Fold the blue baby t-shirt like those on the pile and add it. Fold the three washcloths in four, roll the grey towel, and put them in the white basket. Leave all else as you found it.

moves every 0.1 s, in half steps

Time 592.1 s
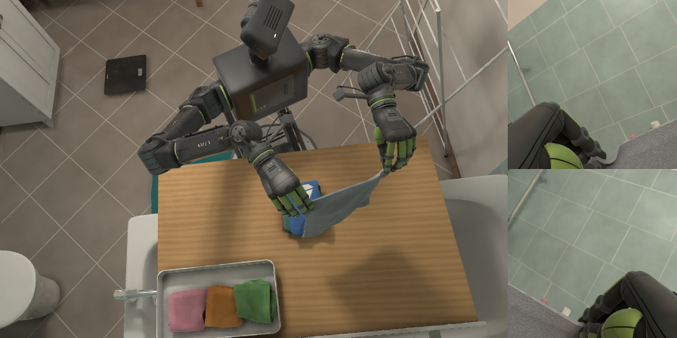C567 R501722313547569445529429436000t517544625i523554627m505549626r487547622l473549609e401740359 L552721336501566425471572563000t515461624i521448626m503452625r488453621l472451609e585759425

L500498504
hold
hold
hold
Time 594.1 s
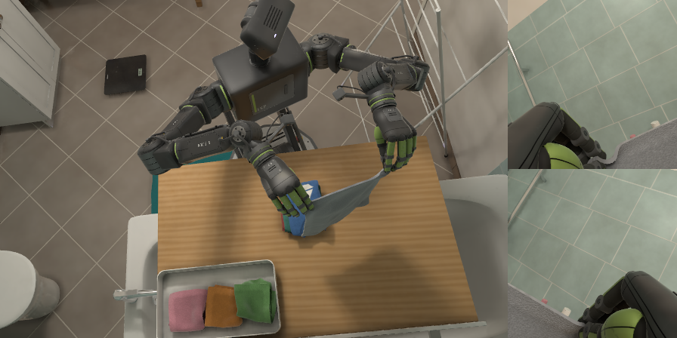C567 R501722313547569445529429436000t517544625i523554627m505549626r487547622l473549609e401740359 L552721336501566425471572563000t515461624i521448626m503452625r488453621l472451609e585759425

hold
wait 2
B496497497
B488491491
B479484485
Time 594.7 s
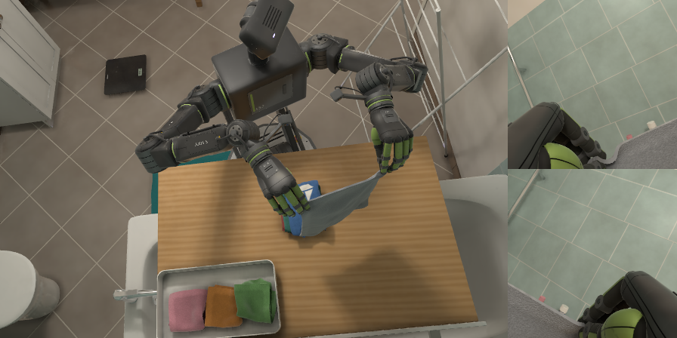C567 R497723314546569444528429436000t517544625i523554627m505549626r487547622l473549609e398740361 L548722336499567426472571564000t515461624i521448626m503452625r488453621l472451609e583759425

B471478480
B464473475
R492496502 B457469470
B453466467
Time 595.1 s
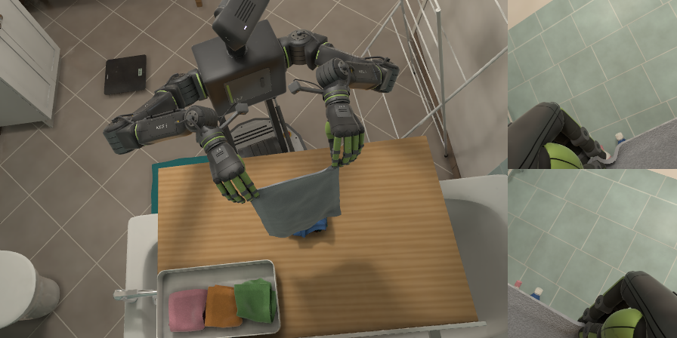C567 R465722323542568440522429434000t517544625i523554627m505549627r487547622l473549609e374740377 L517721341494566426478572566000t515461624i521448626m503452625r488453621l472451609e563759426

B450464465
B448462463
B446461462
B447462463
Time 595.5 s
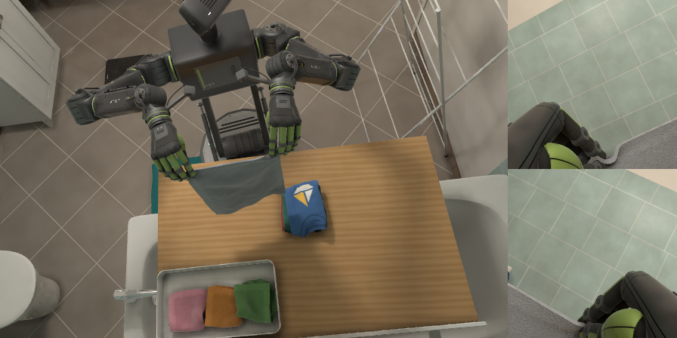C567 R430722337535569436516429432000t517544625i523554627m505549627r487547622l473549609e342740402 L484721350486567427484572568000t515461624i521448626m503452625r488453621l472451609e535759430

B450464465
B454467468
B458470471
B465474475
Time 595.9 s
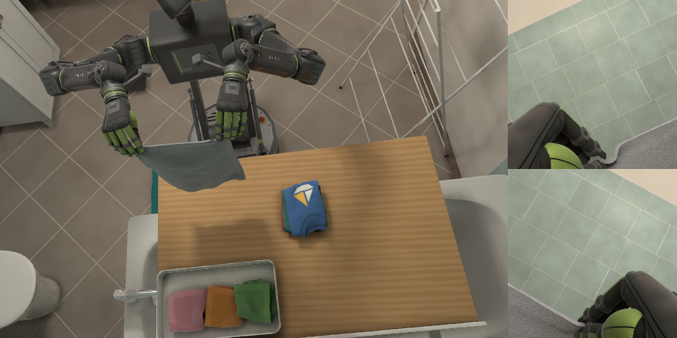C567 R393722357528568433508428431000t517544625i523554627m505549627r487547622l473549609e315740428 L448721363478567428492572569000t515461624i521448626m503452625r488453621l472451609e510759437

B472479480
B480485486
L506500497500500500500 B488491491
hold
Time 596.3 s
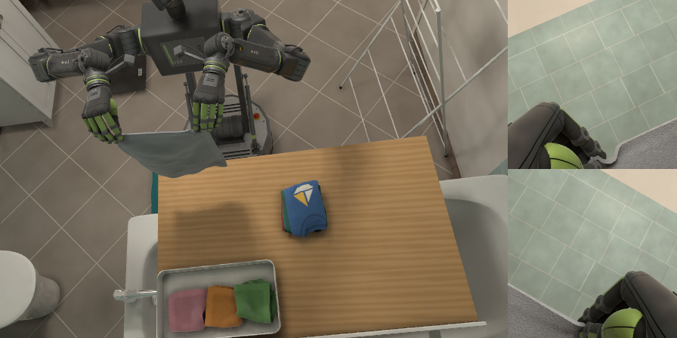C567 R380722365526568432505428430000t517544625i523554627m505549627r487547622l473549609e304740441 L436721369476566429495572569000t515461624i521448626m503452625r488453621l472451609e499760441

hold
hold
hold
hold
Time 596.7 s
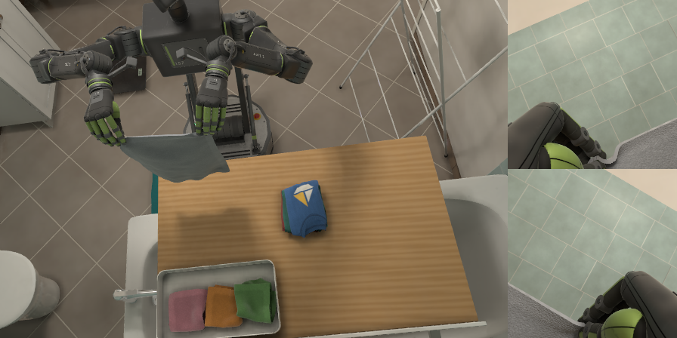C567 R382723363525569432506429430000t517544625i523554627m505549627r487547622l473549609e304740441 L437721368476567429495572570000t515461624i521448626m503452625r488453621l472451609e499759440

hold
L499496506
hold
hold
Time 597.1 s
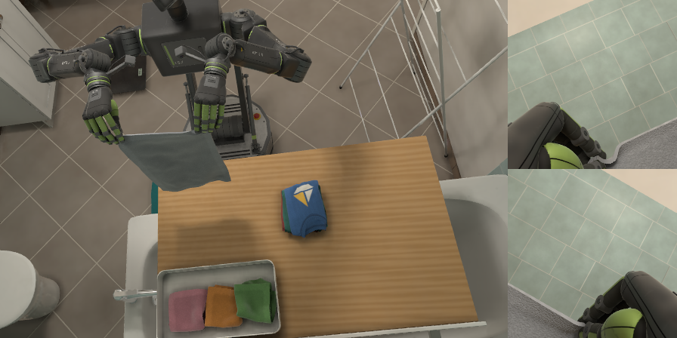C567 R381722364526568432505429430000t517544625i523554627m505549627r487547622l473549609e303740442 L437721369476566429495572569000t515461624i521448626m503452625r488453621l472451609e499759441

R501498503 L501498503
hold
hold
hold
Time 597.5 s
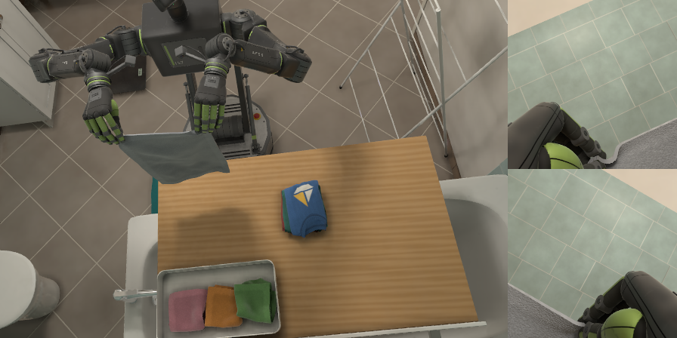C567 R381722364526569432505429430000t517544625i523554627m505549627r487547622l473549609e303740442 L437721369476566429495572569000t515461624i521448626m503452625r488453621l472451609e499759441

hold
hold
hold
hold
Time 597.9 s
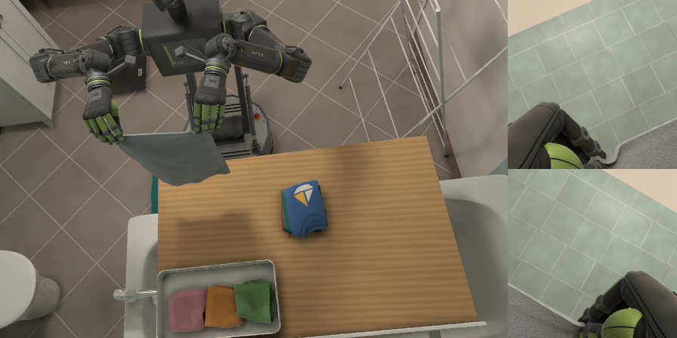C567 R381722364526569432505429430000t517544625i523554627m505549627r487547622l473549609e303740442 L437721369476566429495572569000t515461624i521448626m503452625r488453621l472451609e499759441

hold
hold
hold
hold
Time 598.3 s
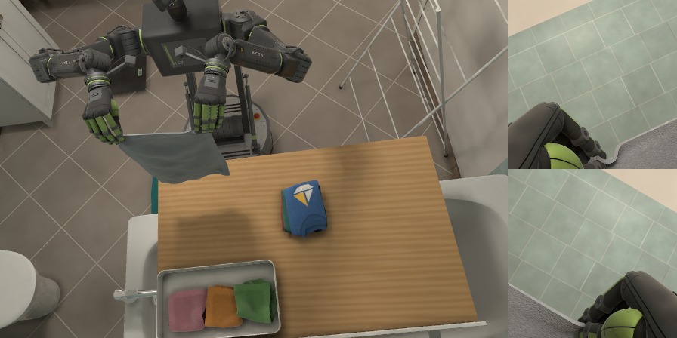C567 R381722364526569432505429430000t517544625i523554627m505549627r487547622l473549609e303740442 L437721369476566429495572569000t515461624i521448626m503452625r488453621l472451609e499759441

hold
hold
hold
hold
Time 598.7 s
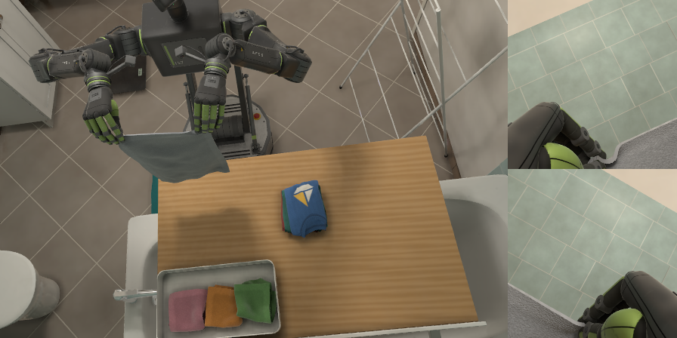C567 R381722364526569432505429430000t517544625i523554627m505549627r487547622l473549609e303740442 L437721369476566429495572569000t515461624i521448626m503452625r488453621l472451609e499759441

hold
hold
hold
hold
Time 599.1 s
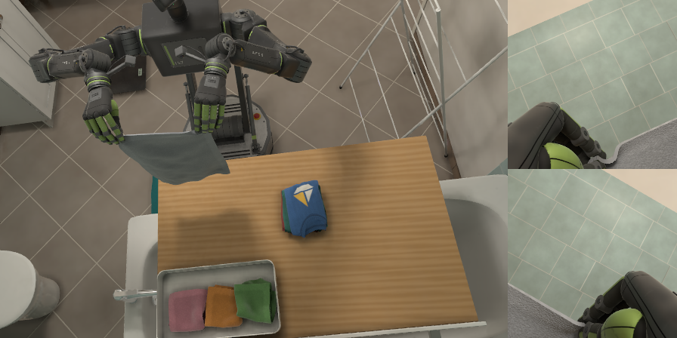C567 R381722364526569432505429430000t517544625i523554627m505549627r487547622l473549609e303740442 L437721369476566429495572569000t515461624i521448626m503452625r488453621l472451609e499759441

hold
hold
hold
hold
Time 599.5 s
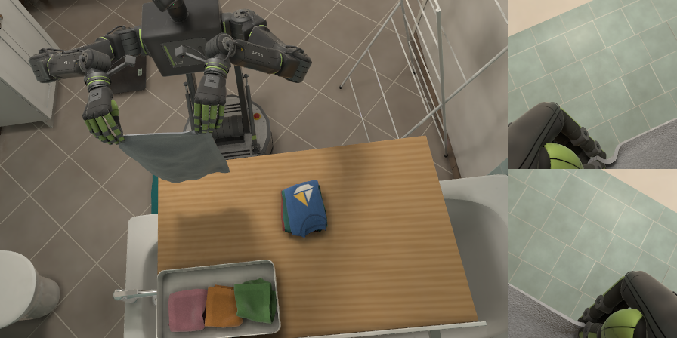C567 R381722364526569432505429430000t517544625i523554627m505549627r487547622l473549609e303740442 L437721369476566429495572569000t515461624i521448626m503452625r488453621l472451609e499759441

hold
hold
hold
hold
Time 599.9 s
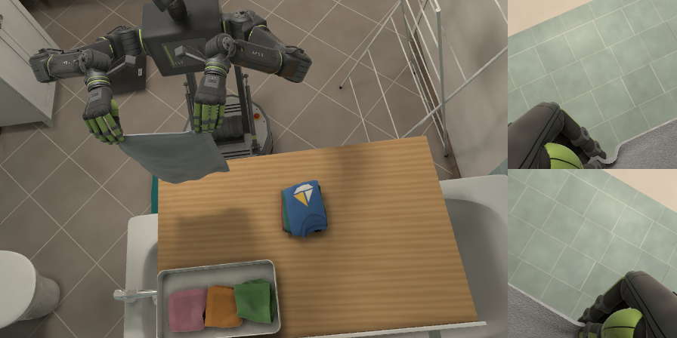C567 R381722364526569432505429430000t517544625i523554627m505549627r487547622l473549609e303740442 L437721369476566429495572569000t515461624i521448626m503452625r488453621l472451609e499759441

hold
hold
hold
hold
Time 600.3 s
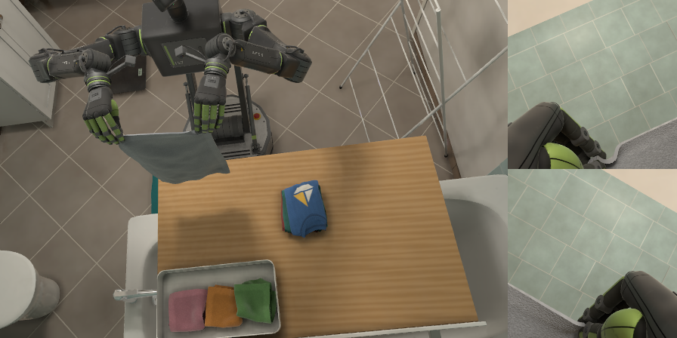C567 R381722364526569432505429430000t517544625i523554627m505549627r487547622l473549609e303740442 L437721369476566429495572569000t515461624i521448626m503452625r488453621l472451609e499759441

hold
hold
hold
hold
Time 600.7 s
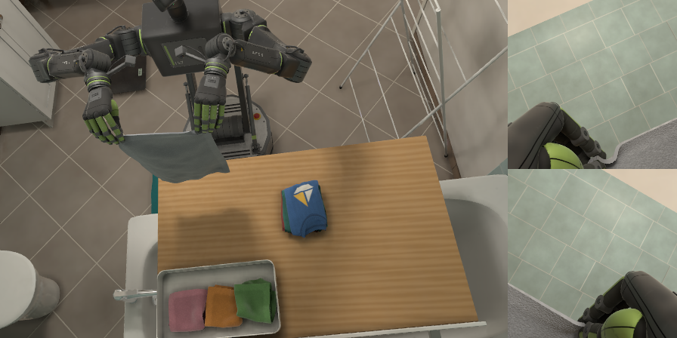C567 R381722364526569432505429430000t517544625i523554627m505549627r487547622l473549609e303740442 L437721369476566429495572569000t515461624i521448626m503452625r488453621l472451609e499759441

hold
hold
hold
R498510520503500499500 L500510521503500499500
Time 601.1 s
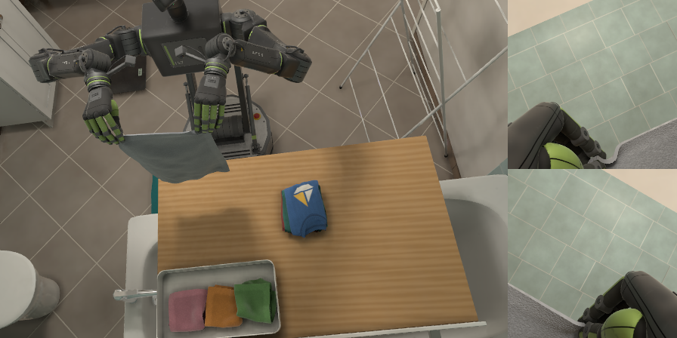C567 R381723364526569432505429430000t517544625i523554627m505549627r487547622l473549609e303740442 L437721369476567430495572570000t515461624i521448626m503452625r488453621l472451609e499759441

R499524536506500501500 L499524536506500501500
R499528545508500502500 L500528543508500502500
R499528545508500502500 L499528545509500500500
R498528542507500499500 L500528543507500499500
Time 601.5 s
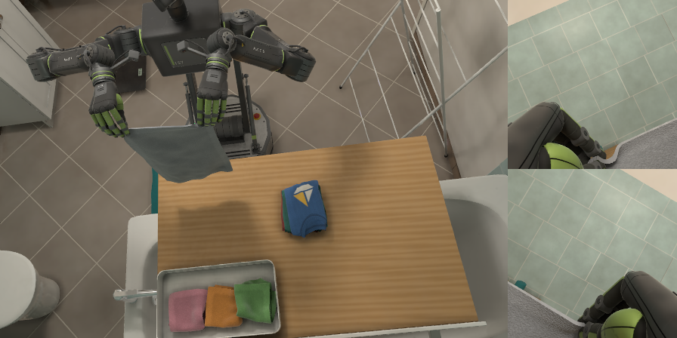C567 R381729373525572436506433426000t517544625i523554627m505550627r487547622l473549609e300741444 L436728378476570433494568574000t515461624i521448626m503452625r488453621l472451609e502761442

R499528540507500499500 L498528542509500500500
R499530540509498500500 L499528540509500500500
R499530540508498502500e486500513 L499528540509500500500
R500530538508500502500e488498514 L499530540509500500500
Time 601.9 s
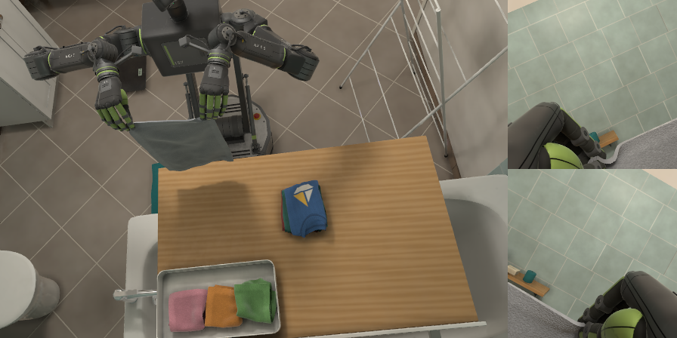C567 R381736381526576440507436423000t517544625i523554627m505550627r487547622l473549609e296742446 L436734386475574437494563577000t515461624i521448626m503452625r488453621l472451609e505763444

R499532536508500502500 L499530536507498499500
R499534531508500502500 L499532531507500499500
R498534529506500501500 L498534529506500501500
R498536524507500499500 L498536524506500501500e513510509
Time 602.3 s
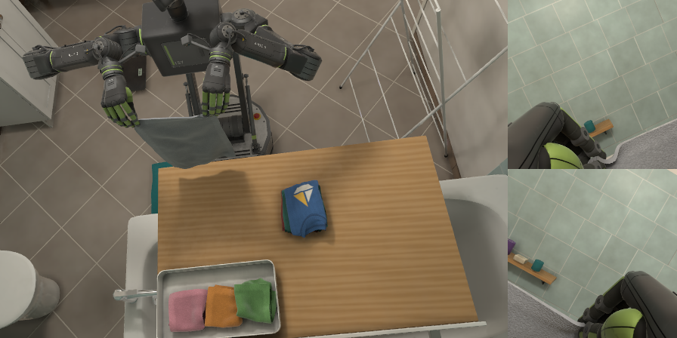C567 R380745389525579444507441420000t517544625i523554627m505550627r487547622l473549609e294744448 L435743393475577441493559580000t515461624i521448626m503452625r488453621l472451609e507765446

R499538522 L499536522507500499500
R499538522506500501500 L499536522
R498536521506500501500 L498536521504500500500
R498536517506500501500 L498538520506500501500
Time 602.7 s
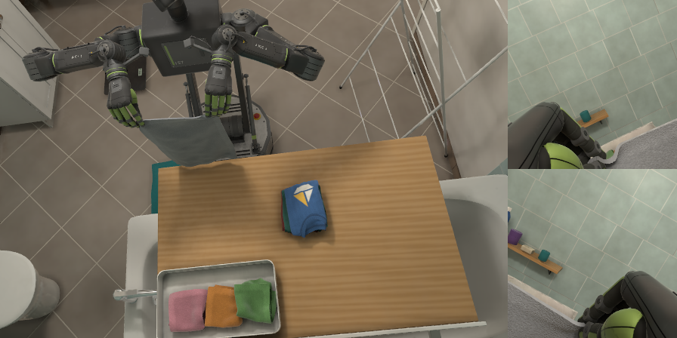C567 R380753393525581448507444417000t517544625i523554627m505550627r487547622l473549609e292746448 L435752398475579444493556583000t515461624i521448626m503452625r488453621l472451609e510768447

R499538515 L499536515506500501500
R500536509504500500500i495473487e495506502 L500534509507500499500
R501532503506500501500 L501532503
R501528494 L501530494504500500500
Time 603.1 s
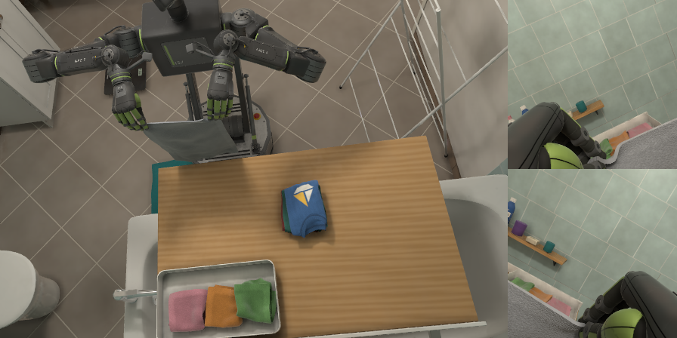C567 R380761394524584451507448415000t517544625i523554627m505550627r487547622l473549609e291748448 L435760399475581447493552585000t515461624i521449626m503452625r488453621l472451609e511772448

R502528483504500500500 L502528483
R502526471 L504524472503500499500
R503520465502500501500 L502522467502500501500
R502520462502500501500 L502522462504500502500
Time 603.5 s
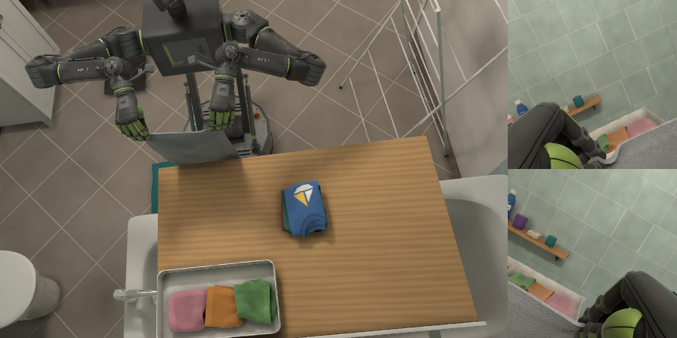C567 R380767387524585453507450414000t517544625i523554627m505550627r487547622l473549609e292751445 L436766392475583449492550586000t515461624i521449626m503452625r488453621l472451609e512777448

R502520462 L504520463
R503520461502500501500 L505520462503500499500
R505520462503500499500 L503520461e499514497
R503522461503500499500 L503522461502500501500e498510499
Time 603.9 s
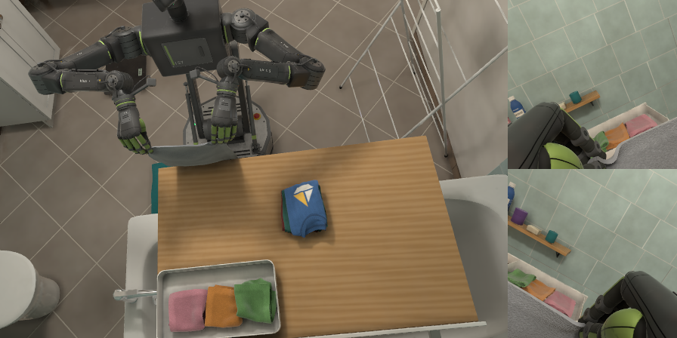C567 R381773378524586454508451413000t517544625i523554627m505550627r487547622l473549609e293755441 L436771383475584451493548587000t515461624i521449626m503452625r488453621l472451609e511780447

R502522462 L504522463502500501500
R502512479 L502514479
R500502496
R500498504500500500500
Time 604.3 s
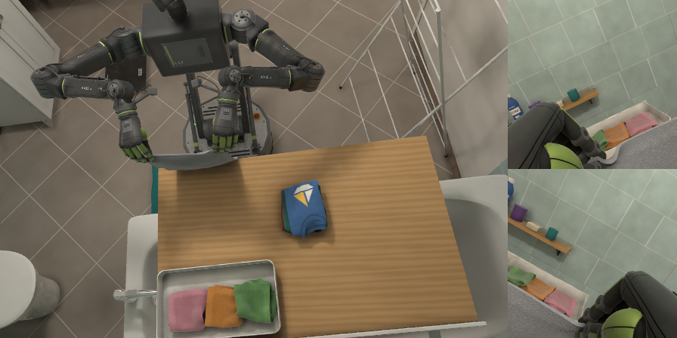C567 R382775374524586455508452413000t517544625i523554627m505550627r487547622l473549609e294756439 L437774378475584452493548588000t515461624i521449626m503452625r488453621l472451609e511782447

hold
hold
hold
L500498500
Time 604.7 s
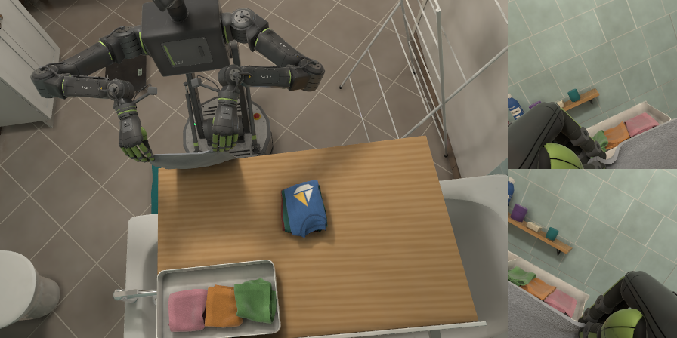C567 R382775374524586455508452413000t517544625i523554627m505550627r487547622l473549609e295756439 L437774378475584452492548588000t515461624i521449626m503452625r488453621l472451609e511782447

hold
hold
hold
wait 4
R500510484e505502496 L500512484
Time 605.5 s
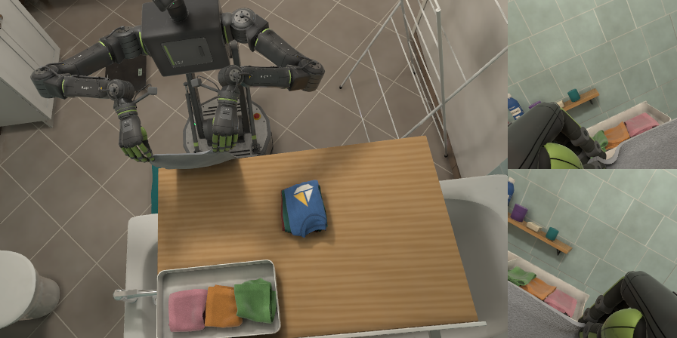C567 R382776373524586455508452413000t517544625i523554627m505550627r487547622l473549609e295756439 L437774378475584452492548587000t515461624i521449626m503452625r488453621l472451609e511782447

R503526465e511508488 L503526465
R504536454 L503534456
R504536454 L503536456
R504534459 L502536458
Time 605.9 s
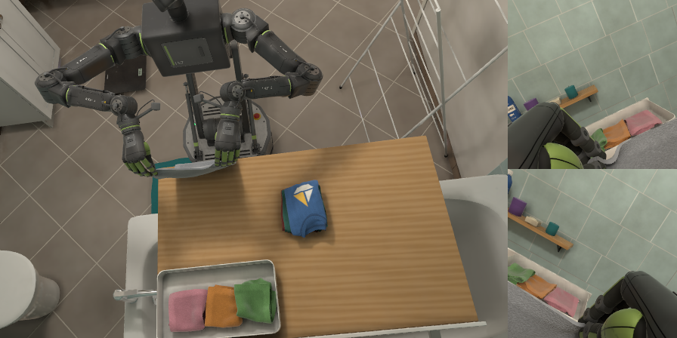C567 R383784363524586455508452412000t517544625i523554627m505550627r487547622l473549609e297759436 L438782368475584452493547588000t515461624i521449626m503452625r488453621l472451609e509786446

R503534461 L504536459
R502534458 L504536459
R504536459 L504536459
R504538459e518516483 L504538459
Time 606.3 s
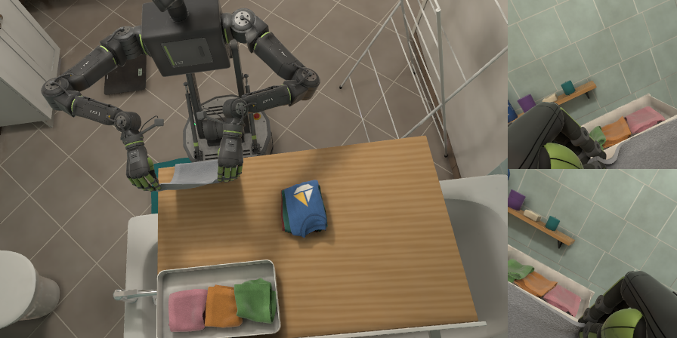C567 R383792354524586455508452412000t517544625i523554627m505550627r487547622l473549609e300764432 L438790358475584452493548588000t515461624i521449626m503452625r488453621l472451609e507791444

R502538458 L503536461
R501536460 L503538461
R503538461 L503538461
R505538462 L503540461e486512492
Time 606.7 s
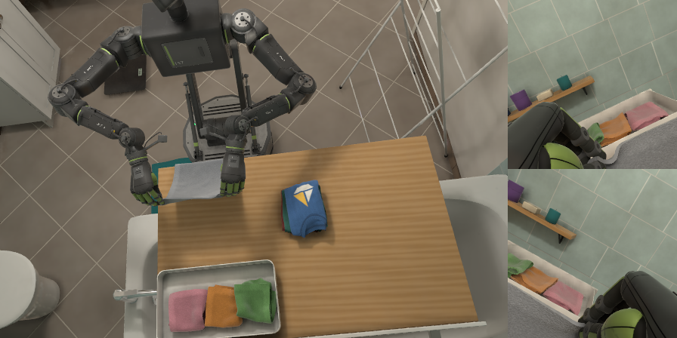C567 R384801344524586455508452413000t517544625i523554627m505550627r487547622l473549609e304769429 L439799349475584452493548588000t515461624i521449626m503452625r488453621l472451609e504796443

R503538461 L502540462
R502540462 L502540462
R502540462 L504542463
R504538463 L504538463
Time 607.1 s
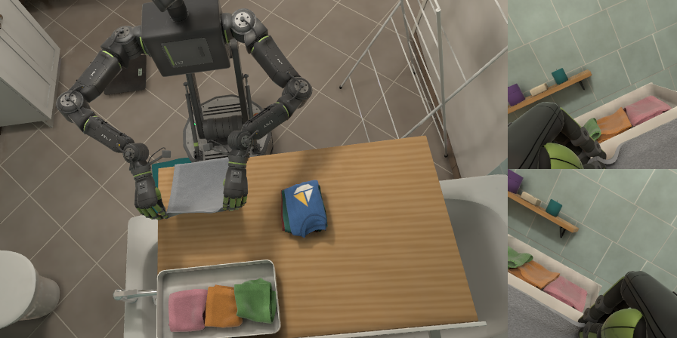C567 R385811335524586455508452413000t517544625i523554627m505550627r487547622l473549609e309774425 L440809340475584452493548588000t515461624i521449626m503452625r488453621l472451609e500799441

R504538463e529518484 L504538463
R502538462 L501538464
R502536462 L503538465
R503536465 L503536465
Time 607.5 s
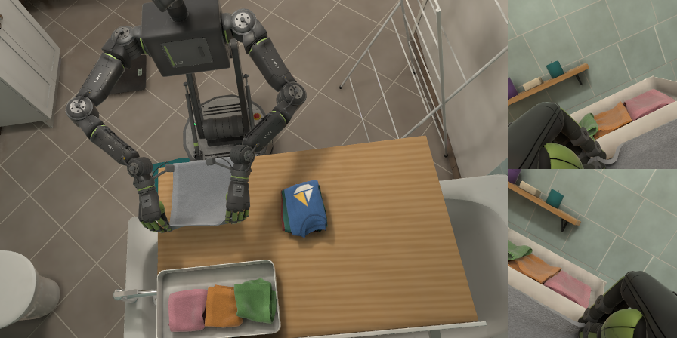C567 R386820326524586455508452413000t517544625i523554627m505550627r487547622l473549609e315779422 L441818331475584452493548588000t515461624i521449626m503452625r488453621l472451609e495802438

R502534467 L503534465
R502532467 L502534467
R504532468 L501532469
R504530468 L503530470
